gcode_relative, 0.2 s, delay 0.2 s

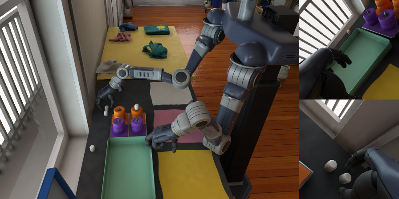R 667 -97 20, 0 0 -100, 99 15 0, 40, tips 15 19 124, 24 75 125, 6 74 125, -10 40 66, -21 40 59. L 398 339 153, 0 0 -100, -94 35 0, 75, tips 14 -2 124, 24 -91 126, 6 -92 125, -10 -40 66, -21 -39 60. Base. Camera 484 958 848, -5 -80 -60, -100 6 0

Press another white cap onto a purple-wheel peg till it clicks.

T1 G91 G1 X0.0 Y0.0 Z0.0 A0.0 B0.0 C0.0 S31.7
T1 M100 (thumb) -0.1 4.8 0.0
T1 M100 (index) 0.0 -5.0 0.0
T1 M100 (middle) 0.0 -4.9 0.0
T2 G91 G1 X0.0 Y0.0 Z0.0 A0.0 B0.0 C0.0 S74.1
